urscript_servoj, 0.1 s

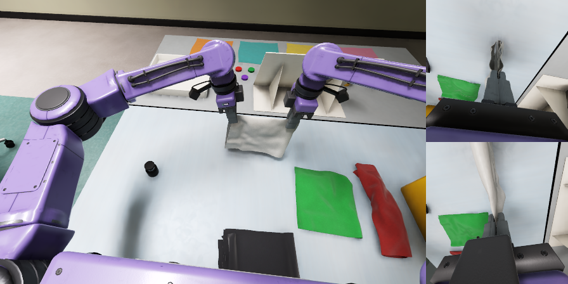R joints 122 37 54 91 -37 -90 -22, 546 -201 185, -1 1 -100, 100 1 -1, 6. L joints 94 19 91 79 -51 -96 0, 545 -15 190, 1 -25 -97, 100 2 0, 4. Torso joints 677. Base. Head 6 54. Camera 123 7 643, 58 6 -81, 10 -100 0
servoj([2.1246, 0.6445, 0.9354, 1.5802, -0.6478, -1.5713, -0.3836]) # right
rq_move(239) # right
servoj([1.6397, 0.3329, 1.5907, 1.3835, -0.8845, -1.6785, 0.0013]) # left
rq_move(245) # left
set_torso([0.677])
set_base([0.000, 0.000, 0.0000])
set_head([0.0997, 0.9502])

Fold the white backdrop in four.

servoj([2.1251, 0.6521, 0.9308, 1.6015, -0.6605, -1.5580, -0.3783]) # right
rq_move(250) # right
servoj([1.6337, 0.3408, 1.5849, 1.4052, -0.8974, -1.6637, 0.0093]) # left
rq_move(249) # left
set_base([0.000, 0.000, -0.0001])
